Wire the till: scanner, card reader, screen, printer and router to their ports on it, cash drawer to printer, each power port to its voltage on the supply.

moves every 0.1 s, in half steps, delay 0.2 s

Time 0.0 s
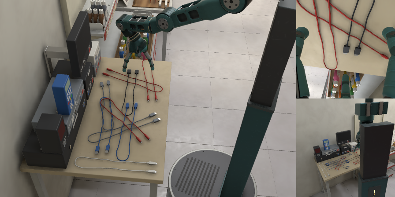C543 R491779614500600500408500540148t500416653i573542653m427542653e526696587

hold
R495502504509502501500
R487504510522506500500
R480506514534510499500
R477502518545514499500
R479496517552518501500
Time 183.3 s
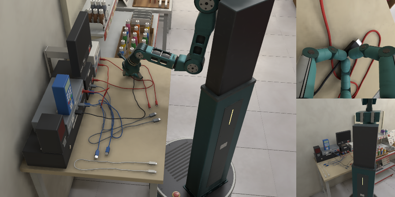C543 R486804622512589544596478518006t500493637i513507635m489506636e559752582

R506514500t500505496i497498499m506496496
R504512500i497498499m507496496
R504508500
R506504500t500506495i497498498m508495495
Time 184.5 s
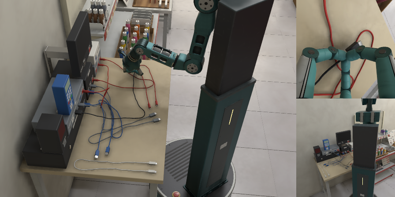C543 R487797622513589543596477519001t500494637i508505633m490506636e559752582

Rt500512491i491495493m515492489
R500496500i490494492m515491488
R500484500t500513490i489494491m516491487e502486499
R500468500t500514489i489494490m517490486e502468499
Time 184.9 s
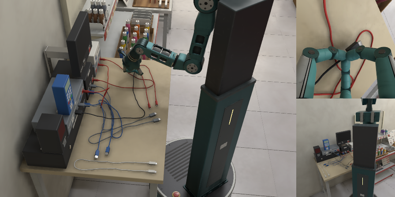C543 R487797622513589543596477519001t500494637i508504634m490506636e559752582

R500456500i488493490e502456499
R502446499t500515488i488493489m518490485e500454500
R502446499e500456500
R500454500i487493488e500456500
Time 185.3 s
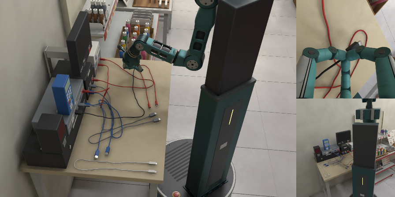C543 R487790622513589544596477519001t500494637i507504634m490506636e559746582

R498458501e500456500
R498458501e500456500
R500458500e500456500
R502460499e502456499
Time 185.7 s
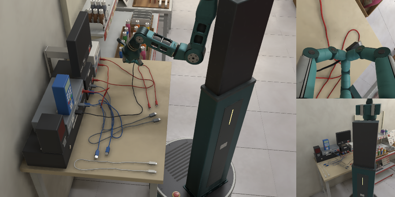C543 R487780622513589544596477519001t500494637i507504634m490506636e559737582

R502468499e504456499
R500482500e502470499
hold
hold
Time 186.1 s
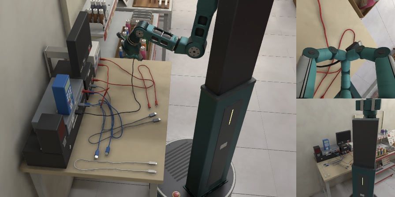C543 R487772622513589544596477518001t500494637i507504634m490506636e559728582

hold
hold
R490494487499488498500
R483488473498474494500
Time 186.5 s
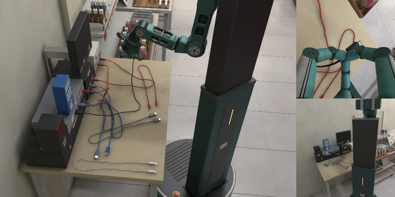C543 R487772622513589543596477519001t500494637i507504634m490506636e559727582

R473482459497458493500
R465480451498448490500t500516487i486492487m519489483
R457476442498438490500t500518485i484491485m521488480
R452472435496430491500t500519483i482490482m523487477
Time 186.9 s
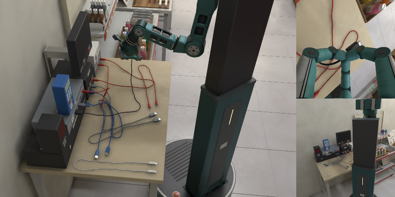C543 R483770616507589545588474539001t500494637i507504634m490506636e558726582

R451470431497422493500t500520482i481489481m524486476
R448466428497418497500
R444466425498416501500
R444464425497418503500
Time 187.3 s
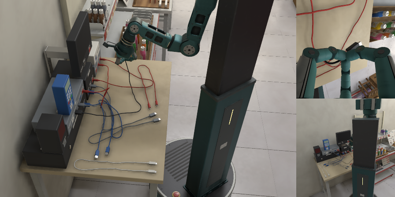C543 R472764602490590543556470577001t500494637i507504634m490506636e552726582

R443466428498420505500
R444466434497424508500
R446468440497430510500
R448470445496438510500
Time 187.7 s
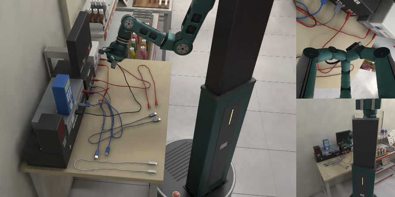C543 R460757587465589529505471596000t500494637i507504635m490506637e543724582

R451474457496450510500
R453480469497464508500
R455488484498480505500t500517486i485491485m521488481
R462496496t500516488i487493488m518489484
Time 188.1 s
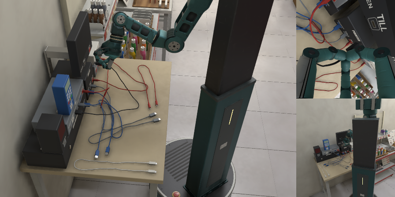C543 R449751576451587509468472591000t500494637i507504635m490506637e534721583

R475500502
hold
Rt500516487
hold
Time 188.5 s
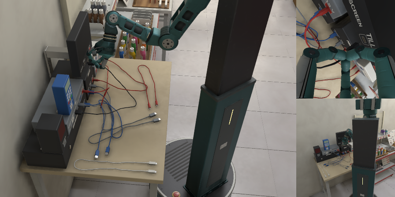C543 R442750575449586506463472589000t500494638i507504635m490506637e527718583

hold
hold
R496500500500492500500
R493498499500484500500
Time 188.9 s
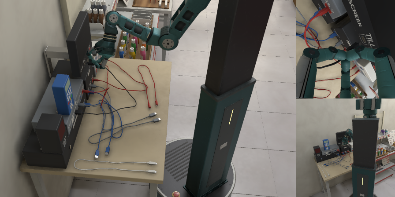C543 R442750575449586506464472589000t500494638i507504635m490506637e527718583

R491498499500486500500
R492500501
R494500500
R494498500
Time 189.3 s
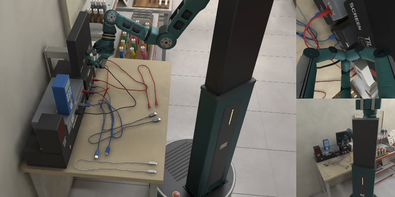C543 R441750575449586502457472586000t500494638i507504635m490506637e525717584

R494498500
R494498500
R494500500t500517486i486492486m520489482
R494500500t500518485i484491484m522487480
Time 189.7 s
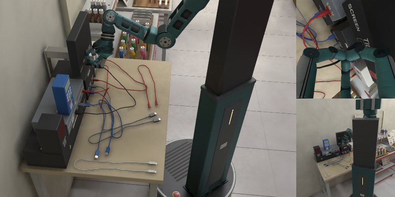C543 R440750575449586502457472586001t500494638i507504635m490506637e524716584

Rt500520483i482490481m524486477
Rt500521482i481489480m524486476
hold
R496500501501502508500m525486475
R496500501502504516500
